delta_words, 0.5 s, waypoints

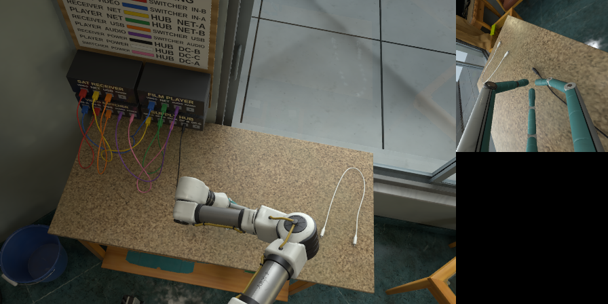R 178 1322 388, 70 71 -8, -71 70 6, 16, tips 0 -15 200, 12 7 200, -12 7 199. Base. Camera 1419, 8 89 44, 100 -8 0

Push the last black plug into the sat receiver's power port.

R right 14 down 46 near 11 tipaway 1 cw 5 tipright 4 close 1t500499500i500500500m500501500 B500500500
